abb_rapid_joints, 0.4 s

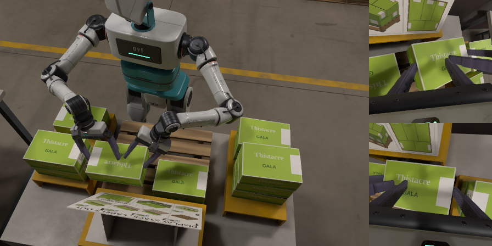R joints 77 17 -63 81 -109 90 50, 571 -12 1015, 22 28 -93, 16 -96 -25, 128. L joints 63 43 -49 102 -101 79 56, 548 127 1023, 31 -48 -82, 4 -86 51, 81. Torso joints 392. Base. Camera 1008 459 2068, -54 -16 -82, -29 96 1
T_ROB_R: MoveAbsJ [77.2,17.0,-62.9,81.0,-109.1,89.6,50.0], vmax, fine, tool0;
T_ROB_R: g_MoveTo 128.0;
T_ROB_L: MoveAbsJ [62.6,43.2,-49.0,101.7,-101.3,79.5,56.0], vmax, fine, tool0;
T_ROB_L: g_MoveTo 81.0;
Set_torso [392.0];
Set_base [0.0,0.0,0.0];

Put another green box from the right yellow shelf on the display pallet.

T_ROB_R: MoveAbsJ [75.3,17.0,-62.4,82.2,-108.8,86.6,50.0], vmax, fine, tool0;
T_ROB_R: g_MoveTo 127.1;
T_ROB_L: MoveAbsJ [60.1,42.9,-48.6,102.4,-101.2,75.4,55.4], vmax, fine, tool0;
T_ROB_L: g_MoveTo 77.2;
Set_base [-0.2,0.0,0.0];
